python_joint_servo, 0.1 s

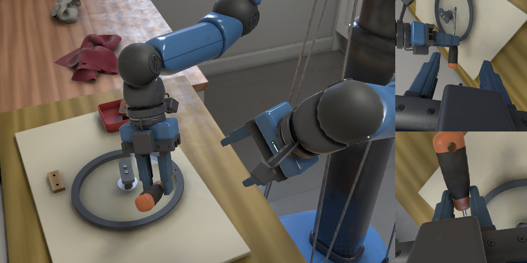R joints -12 17 85 18 -87 -21, 575 -41 152, 19 36 -91, 58 -79 -19, 26. L joints 6 17 103 48 -113 -166, 523 111 283, 5 -68 -73, 5 73 -68, 60. Torso joints 843. Base. Camera 972 492 801, -54 -57 -62, -72 69 -1
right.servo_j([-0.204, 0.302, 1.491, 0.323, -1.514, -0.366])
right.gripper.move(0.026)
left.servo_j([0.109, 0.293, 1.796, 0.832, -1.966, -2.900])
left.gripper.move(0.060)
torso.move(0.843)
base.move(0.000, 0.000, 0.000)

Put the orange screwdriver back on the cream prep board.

right.servo_j([-0.249, 0.356, 1.409, 0.228, -1.519, -0.150])
right.gripper.move(0.000)
left.servo_j([0.110, 0.293, 1.796, 0.833, -1.966, -2.900])
